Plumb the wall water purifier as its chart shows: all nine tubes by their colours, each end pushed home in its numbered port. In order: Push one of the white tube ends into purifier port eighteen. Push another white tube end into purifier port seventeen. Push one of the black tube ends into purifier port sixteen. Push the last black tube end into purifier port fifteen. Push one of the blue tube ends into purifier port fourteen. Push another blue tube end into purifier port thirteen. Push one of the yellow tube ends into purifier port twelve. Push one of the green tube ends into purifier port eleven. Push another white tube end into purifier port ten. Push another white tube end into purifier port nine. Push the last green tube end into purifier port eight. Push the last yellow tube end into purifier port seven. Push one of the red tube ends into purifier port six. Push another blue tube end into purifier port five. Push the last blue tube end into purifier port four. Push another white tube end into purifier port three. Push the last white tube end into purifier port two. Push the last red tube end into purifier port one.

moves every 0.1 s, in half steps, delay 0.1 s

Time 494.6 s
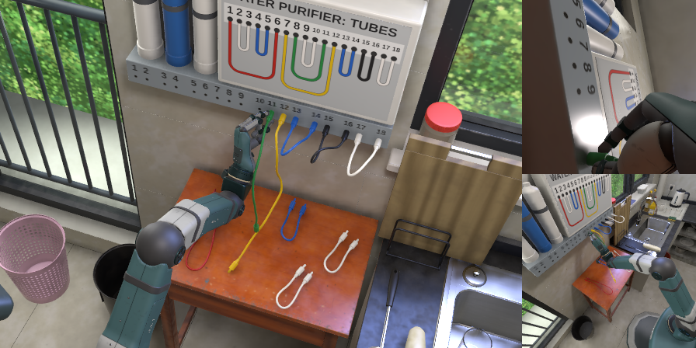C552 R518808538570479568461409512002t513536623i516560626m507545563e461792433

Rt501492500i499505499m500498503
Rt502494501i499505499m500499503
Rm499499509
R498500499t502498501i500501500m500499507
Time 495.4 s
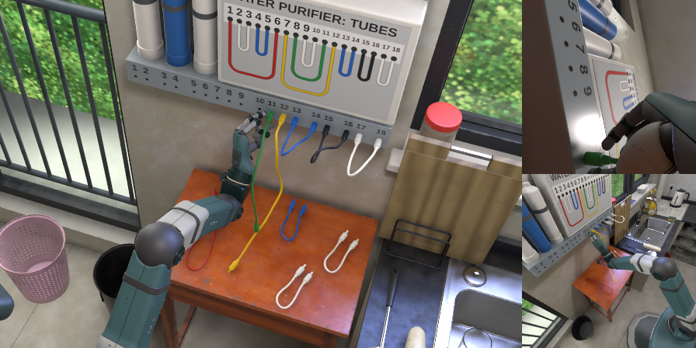C552 R517809536570479568462408511014t515527624i516568625m507543572e460791432

R476530429491488521500t500500501
R491540413487484538500t500500501
R505550401486482552500t501504499i501495499m500500499
R510558397487484560500t500502499i501500500m499500500
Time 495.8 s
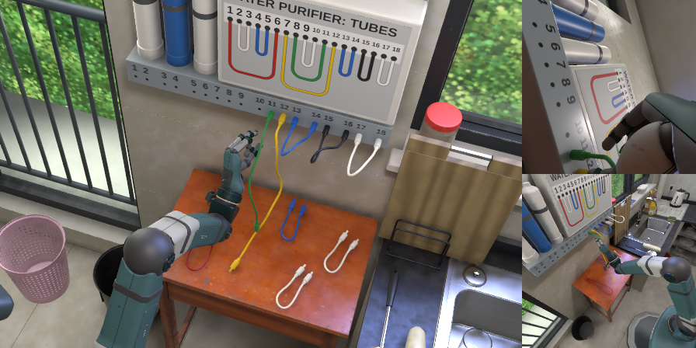C552 R511816523566493574474404514015t515526625i515568625m507544574e456783422

R524566403489488564500t500505499i500497500m500500499
R538574411489494567500t500498500i500502500m500500501
R556582422494500568500t500503499i500496499m500500499
R570590435496506565500t500498500i499500500m500500501
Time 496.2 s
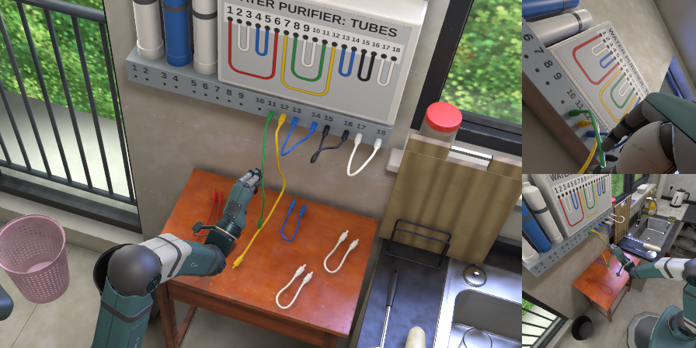C552 R514830504555525580516403520010t515530624i516566625m506543574e452776408

R582594452500510560500t500499501
R589596462502512557500
R595598467503516555500
R597598468505518554500
